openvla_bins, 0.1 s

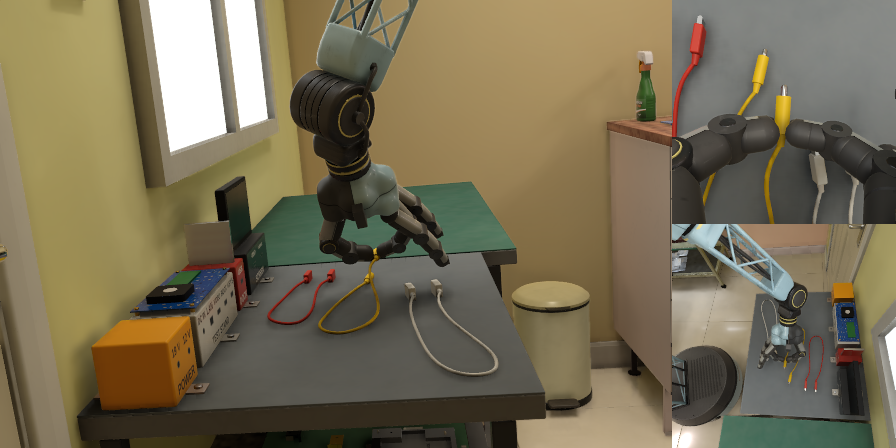R 62 47 1093, 24 70 67, 97 -21 -13, 4, tips 0 -16 159, 30 95 177, 0 11 161, -30 95 176. Camera 1126, -10 -98 -20

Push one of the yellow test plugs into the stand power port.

124 129 122 128 115 123 0 128 129 127 128 128 128 128 126 126 128 128 128
